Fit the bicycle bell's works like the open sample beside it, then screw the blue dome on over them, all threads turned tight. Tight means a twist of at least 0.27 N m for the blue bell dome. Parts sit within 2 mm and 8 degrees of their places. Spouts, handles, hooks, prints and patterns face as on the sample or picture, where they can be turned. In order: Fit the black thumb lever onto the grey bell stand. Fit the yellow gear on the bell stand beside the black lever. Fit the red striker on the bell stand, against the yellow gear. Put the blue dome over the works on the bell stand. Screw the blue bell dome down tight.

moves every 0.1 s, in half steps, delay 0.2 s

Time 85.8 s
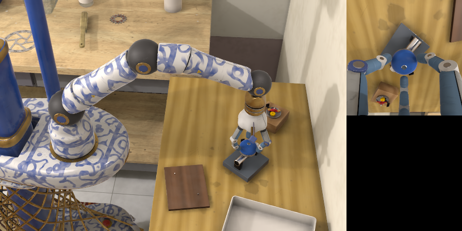C546 R557792505501600500420500559053t500465647i530517647m469517647e475709510

R496502501500562500500t500504498i495498498m505497498
R496504501498598499500t500507498i491496497m508495497
R496504501498616499500
R496502501500618500500
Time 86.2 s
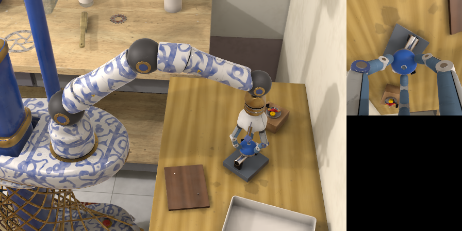C546 R557792505501600500430500571047t500468647i527515648m473516648e475709511

R496502501500618500500i493497497
R496504501498618501500e526530526
R496504501498618501500i493496497
R496504501500618500500
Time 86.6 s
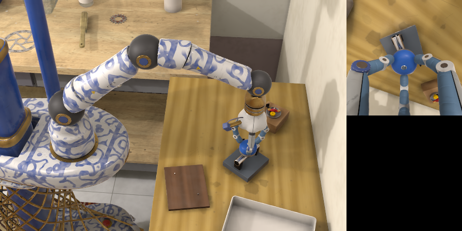C546 R557792505501600500518500598045t500470647i526515647m473515647e475709516

R496502501500618500500
R496502501500620500500
R496504501498620499500
R496504501498618499500
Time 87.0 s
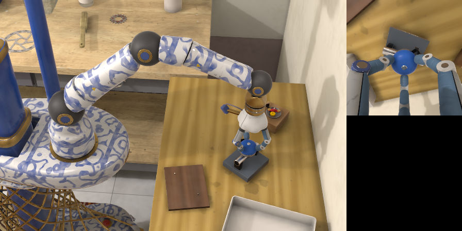C546 R557792505500600500587500548045t500470647i526515646m473516647e476710521

R496504501500618500500e525536520
R496504501500616500500
R496502501499616502500
R496504501500618500500m506494497
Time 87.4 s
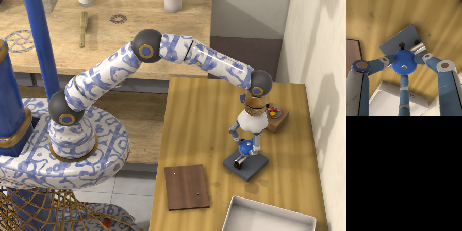C546 R557792505500600500592500462045t500470647i527515646m474516647e477712526

R496504501498618499500
R496504501498618499500
R496504501498618499500
R494504500498618499500
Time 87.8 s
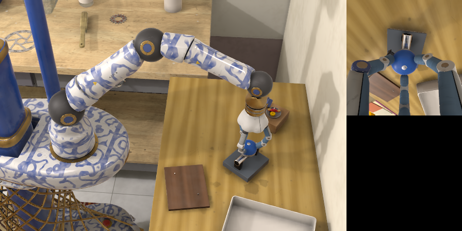C546 R557792505500600501540501408045t500470647i527515646m474516647e478714530

R496504501499618502500
R496504501500620500500i492497498e525538516
R496504501498618499500
R495504503498614501500
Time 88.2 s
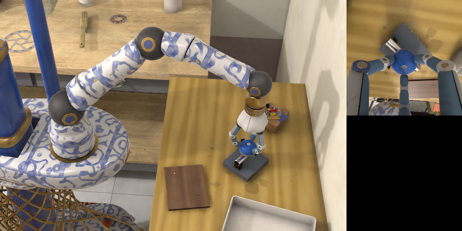C546 R557792505500600501454501411044t500470647i527515646m474515646e479716534

R496504501499592502500
R496504501500564500500
R496504501498534499500
hold
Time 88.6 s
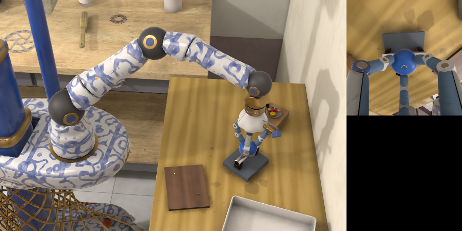C546 R557792505500600501402501482044t500470647i526515646m474515646e480719539

R496504501500502500500
hold
hold
R496502501t500504499i495497499m504497499
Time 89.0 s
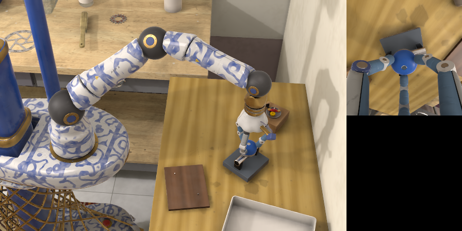C546 R557792505501600500400501498044t500470647i526515646m474514646e480720540

R496502501499494502500t500501500i498499500m501499500
R496502501500486500500t500499500i501500500m499500500
R496500501500474500500t500499500i501501500m499501500
R496500501500438500500t500498500i502501500m499501500
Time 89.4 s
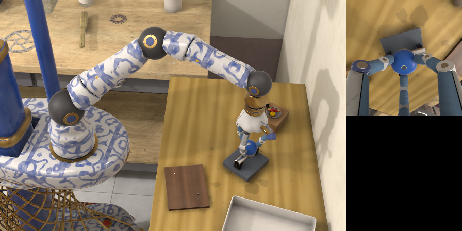C546 R557792505500600500400500496045t500469647i526515647m473514646e480720539

R496502499500400500500t500498500i502501500m498502500
R496500499502384501500t500496500i503501500m497502500e516512473
R496500501502384501500
R498502501500382500500m499501500
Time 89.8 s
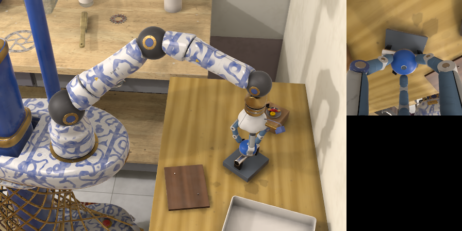C546 R557792505500600501417501444050t500467647i528517647m471516646e479718537

R496500499501382498500
R496498499502382501500
R496500501502382501500m499501501
R498500501502382499500
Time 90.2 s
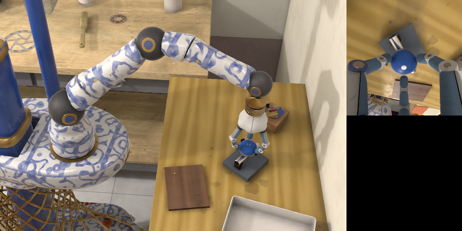C546 R557792505500600500480500402054t500464647i530517647m470517646e479715533

R496500501502384501500m499501500
R496500501500382500500e515516477
R496500501500384500500
R496500501502382501500
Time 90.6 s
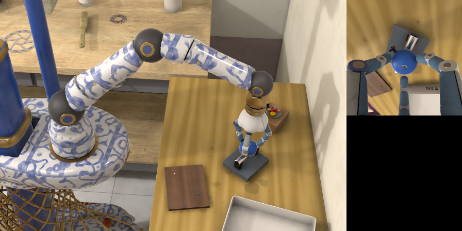C546 R557792505499600500563501423055t500464647i530517647m469518647e478713528

R496500499502382501500
R496502499502382499500
R496500501502382499500
R496500501500382500500e516518482
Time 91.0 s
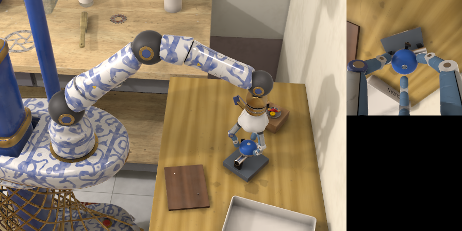C546 R557792505499600500599501511055t500464647i530517647m469518646e477711523

R496500501500384500500
R497500503500384500500
R496500499502382501500
R496502501502382501500
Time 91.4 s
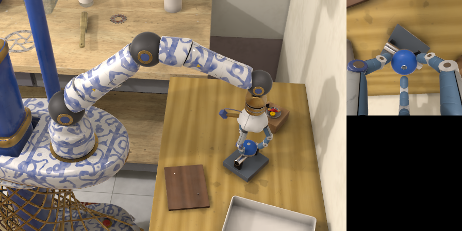C546 R557792505500600499563501578055t500464647i530517647m469518646e476710519

R496502501501382498500
R496500501501382498500
R496500501500386500500
R496500501502408501500
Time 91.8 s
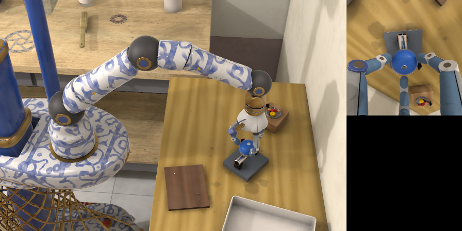C546 R557792505501600499469501595055t500464647i530517647m469518646e475709514

R496500501502436501500e519522491
R496500499500466500500
hold
R496502501
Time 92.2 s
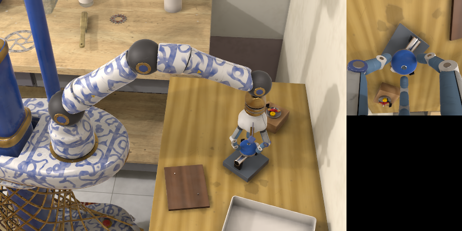C546 R557792505500600500420500560055t500464647i530517647m469518646e475709510

hold
Rt500504500i497499500m502499500
Rt500506500i495497500m507496500
R496502499500504500500m509495500
R496502499500512500500t500506500i495497500m504498500
